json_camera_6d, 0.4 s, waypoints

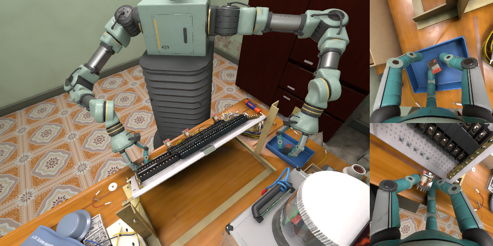R -180 167 697, 42 88 23, -80 48 -36, 17, tips 0 -36 147, 6 4 146, -5 3 146. L 390 100 687, -23 88 42, -74 -44 50, 40, tips 0 28 147, 24 -14 146, -25 -14 147. Camera 631, -7 -67 -74
{"right": {"position": [-0.180, 0.167, 0.697], "rotation": [0.429, 0.027, -0.903, -0.798, 0.479, -0.365], "gripper": 0.017, "thumb": [0.000, -0.036, 0.147], "index": [0.006, 0.004, 0.146], "middle": [-0.005, 0.003, 0.146]}, "left": {"position": [0.390, 0.100, 0.687], "rotation": [-0.627, 0.200, -0.753, -0.744, -0.440, 0.503], "gripper": 0.040, "thumb": [0.000, 0.028, 0.147], "index": [0.024, -0.014, 0.146], "middle": [-0.025, -0.014, 0.147]}}

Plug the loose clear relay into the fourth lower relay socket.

{"right": {"position": [-0.182, 0.162, 0.694], "rotation": [0.429, 0.027, -0.903, -0.798, 0.479, -0.365], "gripper": 0.002, "thumb": [0.000, -0.023, 0.143], "index": [-0.008, -0.004, 0.137], "middle": [0.008, -0.004, 0.137]}, "left": {"position": [0.389, 0.092, 0.678], "rotation": [-0.627, 0.199, -0.753, -0.744, -0.439, 0.503], "gripper": 0.040, "thumb": [0.000, 0.028, 0.146], "index": [0.024, -0.014, 0.147], "middle": [-0.025, -0.014, 0.147]}}
